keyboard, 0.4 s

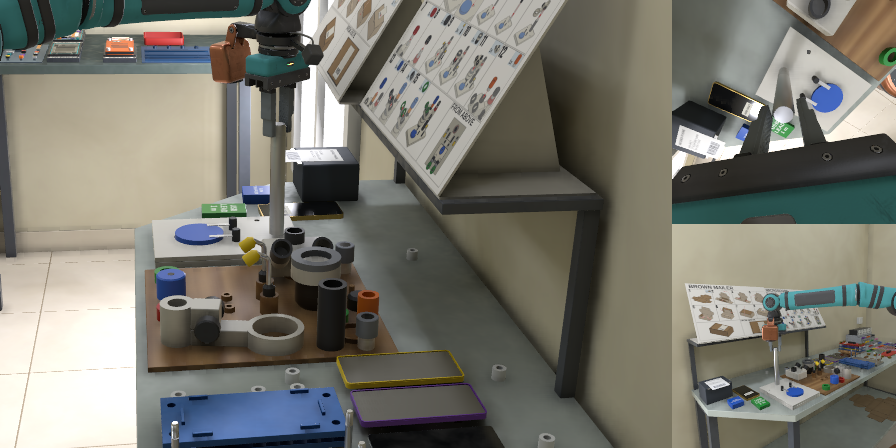R -79 431 1585, 0 100 0, -57 0 -82, 31. Camera 637, 1 35 94, 100 -4 0

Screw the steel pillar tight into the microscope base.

> r1 w1 q22 x14
